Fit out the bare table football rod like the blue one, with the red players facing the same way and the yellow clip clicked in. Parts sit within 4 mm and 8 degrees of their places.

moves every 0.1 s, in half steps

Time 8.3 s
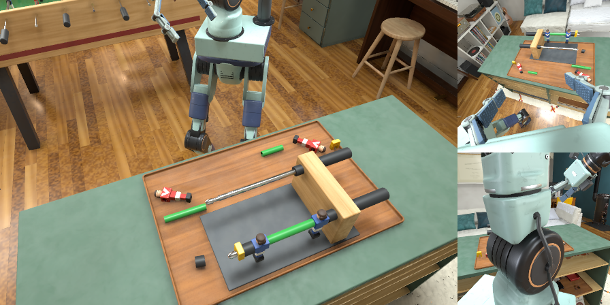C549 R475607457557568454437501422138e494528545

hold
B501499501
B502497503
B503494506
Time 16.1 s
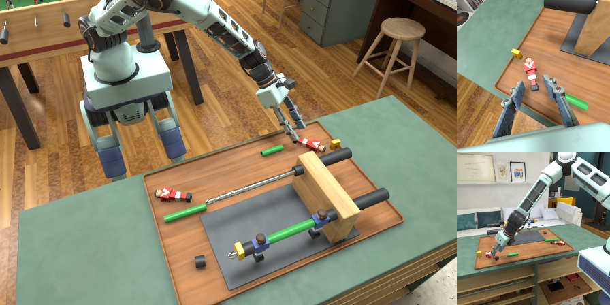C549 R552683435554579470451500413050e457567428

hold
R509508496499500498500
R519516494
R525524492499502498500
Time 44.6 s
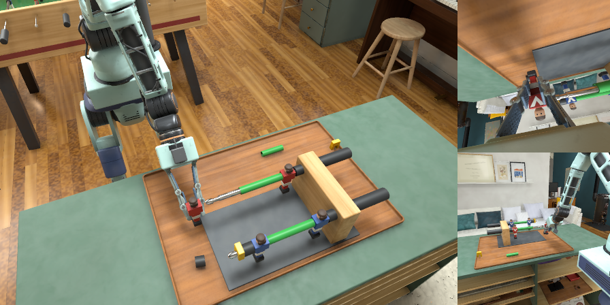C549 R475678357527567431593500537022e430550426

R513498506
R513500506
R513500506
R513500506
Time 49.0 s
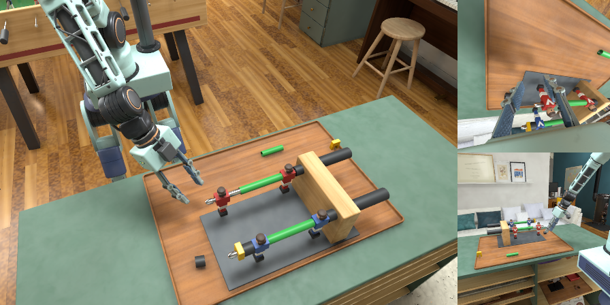C549 R470671368543590489552485584051e402546424

R477508453508464493500e467546444
R478510444505466491500e465554441
R480510439501466491500e466560442
R487510436496466489500
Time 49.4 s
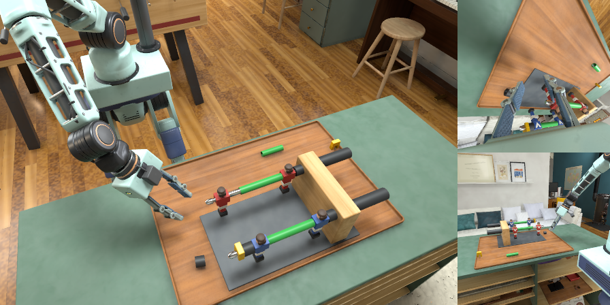C549 R465673358548587504530479593051e395557411

R494510431491466488500
R499508427488468487500
R503510428486470486500
R508514428483472485500
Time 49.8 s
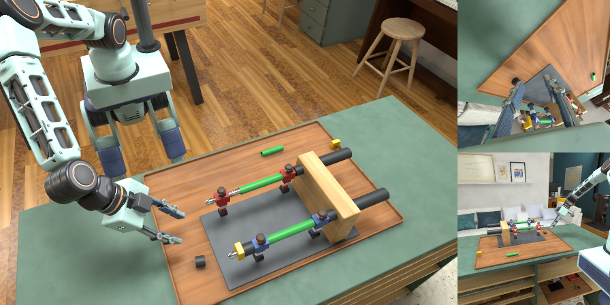C549 R463675341554583512500485599051e391573400

R514518434481476486500
R519522445481480490500
R519524460484486493500
R514524477490494496500
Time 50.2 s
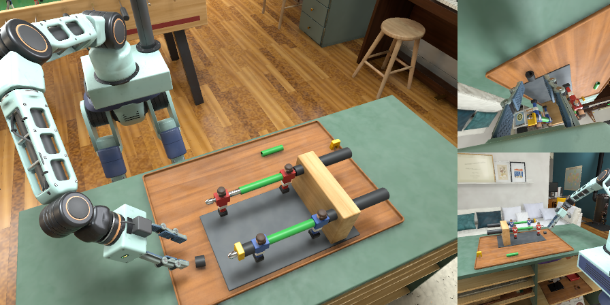C549 R466679329559580511484498599051e392587393

R511518489495498498500
R507508497
R504504500
hold
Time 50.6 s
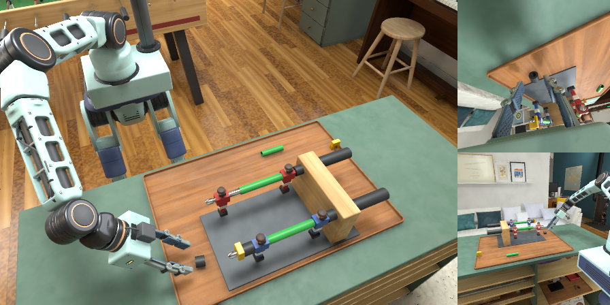C549 R468682327559580510483501598051e393589392

hold
hold
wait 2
R507508501
R514518503
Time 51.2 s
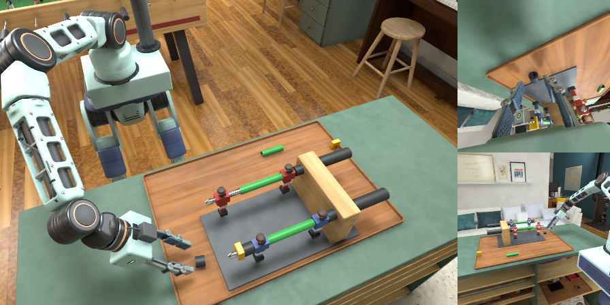C549 R469683328559580510483501598051e393590392

R519526503
R518528501
R517526504
R516520502
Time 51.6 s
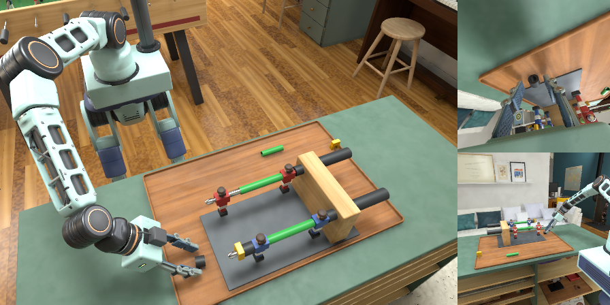C549 R473689328559580510483500598051e396593391

R512514502
R507510501500502500468
R503506501
hold
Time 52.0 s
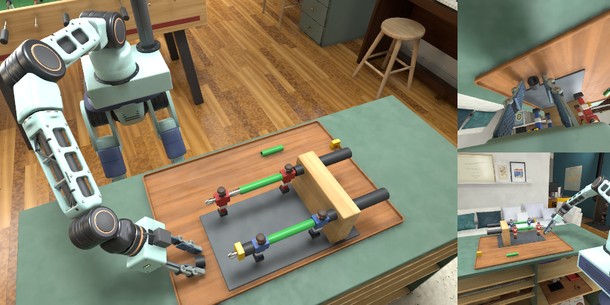C549 R475691328560580510483500599045e397595390

R502500499
hold
R500500500
hold
hold
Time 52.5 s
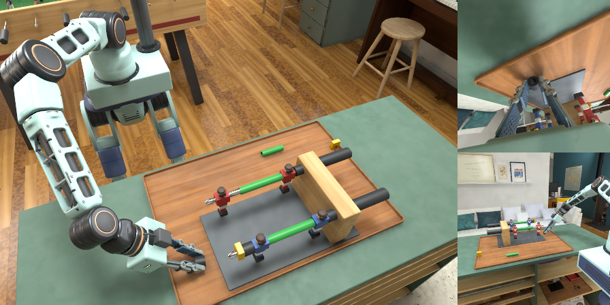C549 R475691328560580510483500599026e397595390

R500500500500500500490
hold
hold
R497490499
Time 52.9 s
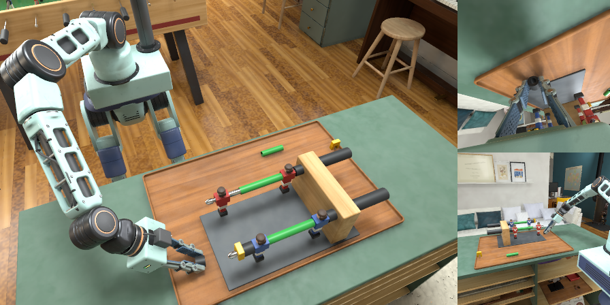C549 R475691328560580510483500599026e397595390

R496476500497498499500
R491458510495496498500
R487448522490492497500
R482438542484488493500
